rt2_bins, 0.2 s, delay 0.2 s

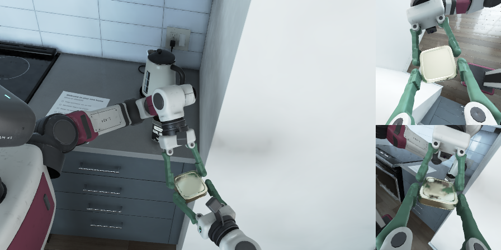R 444 147 1161, -50 84 -21, 86 51 0, 80. L 423 184 1174, 34 -59 -73, -86 -50 0, 80. Camera 357 -281 1807, 7 72 -69, 99 3 13

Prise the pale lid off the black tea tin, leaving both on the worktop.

0 128 128 128 128 128 128 0 128 128 128 128 128 128 74
